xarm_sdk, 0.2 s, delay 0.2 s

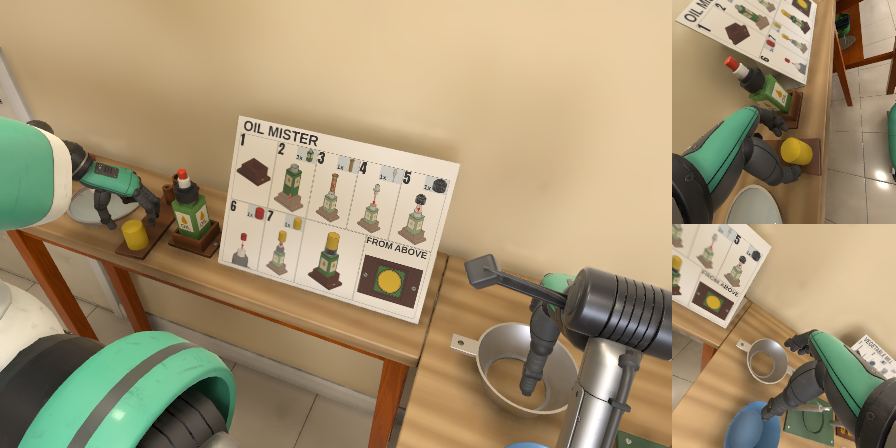R 352 -510 246, 0 0 -100, 100 0 0, 96, tips 15 -12 123, 21 106 124, 4 106 125, -13 107 122, -28 104 102. L 423 238 72, -1 0 -100, -63 77 1, 59, tips 15 -10 124, 23 -85 126, 7 -83 125, -10 -40 66, -21 -39 60. Base. Camera -27 -414 705, 67 30 -68, 43 -90 3
right.set_servo_cartesian([352.4, -510.0, 245.7, 180.0, 0.0, 90.0])
right.set_gripper_position(850)
right.move_thumb(14.9, -12.0, 123.1)
right.move_index(21.1, 105.6, 124.2)
right.move_middle(3.9, 106.3, 125.3)
right.move_ring(-12.6, 106.7, 121.6)
right.move_little(-28.2, 104.3, 102.2)
left.set_servo_cartesian([423.4, 238.0, 71.9, 179.7, -0.2, -140.7])
left.set_gripper_position(518)
left.move_thumb(15.5, -10.5, 124.3)
left.move_index(23.2, -85.0, 125.8)
left.move_middle(6.5, -83.0, 125.4)
left.move_ring(-10.2, -40.0, 65.8)
left.move_little(-21.3, -38.8, 59.5)
base.move(0.0, 0.0, 0.0)

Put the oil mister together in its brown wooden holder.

right.set_servo_cartesian([352.5, -510.2, 245.5, 180.0, 0.0, 90.0])
left.set_servo_cartesian([423.1, 237.5, 55.5, 179.7, -0.3, -140.7])
left.set_gripper_position(404)
left.move_thumb(15.3, -17.2, 124.3)
left.move_index(23.5, -79.0, 125.8)
left.move_middle(6.5, -74.7, 125.4)
left.move_ring(-10.3, -39.9, 65.7)
left.move_little(-20.6, -38.9, 59.1)
base.move(0.0, -0.1, 0.0)
